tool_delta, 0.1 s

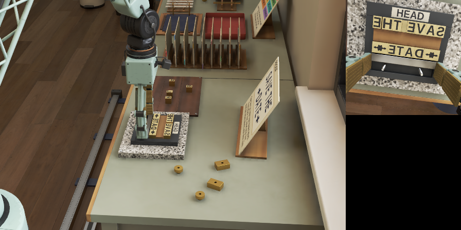R -107 877 1424, 0 100 0, -9 0 -100, 130. Base. Camera 923, -1 51 86, 100 2 0

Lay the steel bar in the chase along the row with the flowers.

R503500501500501500492 B500500500
